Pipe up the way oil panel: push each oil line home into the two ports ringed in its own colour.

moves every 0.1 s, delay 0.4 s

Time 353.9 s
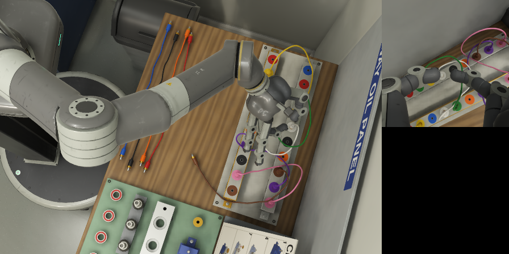C577 R562804324555576465427523435016t500480658i530624657m500518660r470625657e453704298

hold
hold
hold
hold
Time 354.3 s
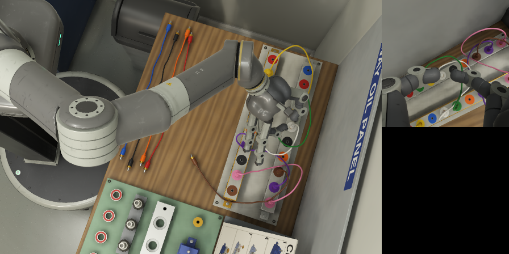C577 R562804324555576465427523435016t500480658i530624657m500518660r470625657e453704298

hold
hold
hold
hold
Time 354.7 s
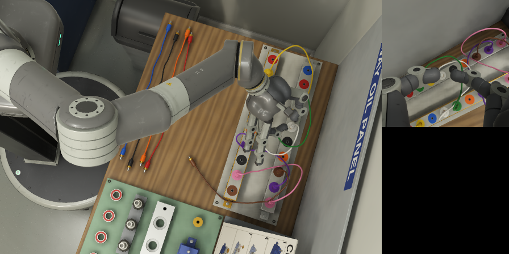C577 R562804324555576465427523435016t500480658i530624657m500518660r470625657e453704298

hold
hold
hold
hold
